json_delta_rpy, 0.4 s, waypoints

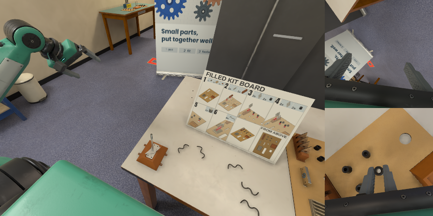R 675 -543 841, 45 -28 -85, -53 -85 0, 18. L 490 549 1096, 65 -6 -76, -53 67 -51, 110. Base. Camera 128 34 1384, 65 30 -70, 42 -91 0

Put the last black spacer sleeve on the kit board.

{"right": {"position": {"x": 1.1, "y": -0.1, "z": -19.9}, "rotation": {"roll": 0.0, "pitch": 0.0, "yaw": 0.2}, "grip": 0.00}, "left": {"position": {"x": 0.2, "y": 0.1, "z": -0.2}}, "base": {"forward": 0.1, "left": 0.2, "turn_left": 0.0}}
